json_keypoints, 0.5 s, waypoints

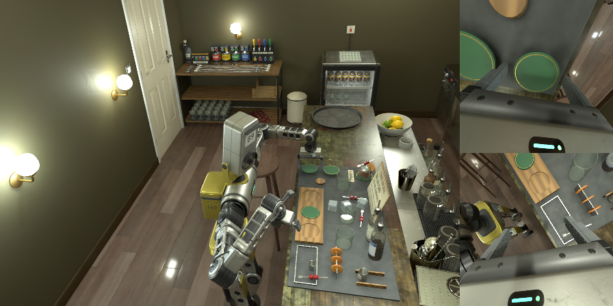R 276 -232 223, 18 47 -87, 93 -36 0, 110. L 364 438 33, 0 0 -100, -100 2 0, 110. Base. Camera 361 -1300 1249, -22 82 -54, 98 20 -8
{"right": {"points": [254.6, -288.4, 327.0, 215.3, -209.2, 223.1, 336.7, -255.7, 223.0]}, "left": {"points": [364.0, 437.8, 153.4, 299.2, 439.3, 33.4, 428.7, 436.9, 33.3]}, "base": [0.0, 0.0, 0.000]}

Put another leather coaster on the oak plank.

{"left": {"points": [364.0, 437.8, 152.1, 305.7, 439.2, 32.2, 422.3, 437.0, 32.1]}}
